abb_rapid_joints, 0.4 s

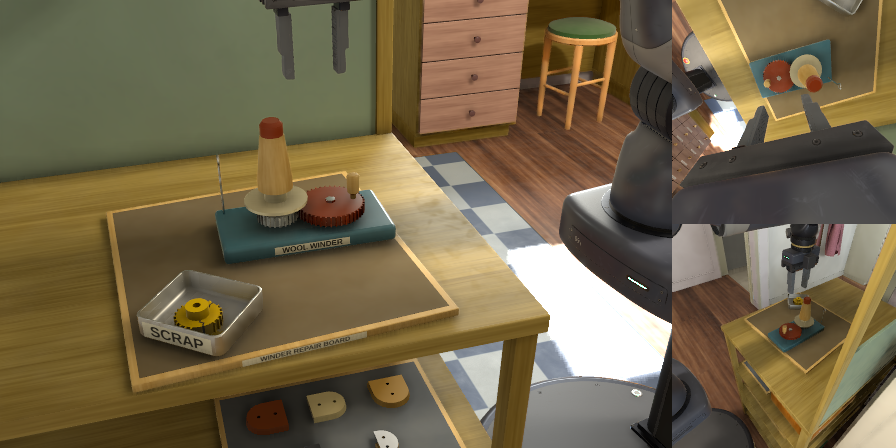R joints 13 31 58 0 92 84, 544 -112 236, 0 0 -100, 99 -12 0, 50. Torso joints 458. Base. Camera 846 663 499, -34 -80 -50, -92 40 -2
MoveAbsJ [13.0,30.7,57.9,0.0,91.6,84.0], vmax, fine, tool0;
g_MoveTo 50.3;
Set_torso [458.4];
Set_base [0.0,0.0,0.0];

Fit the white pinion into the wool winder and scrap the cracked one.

Stop;
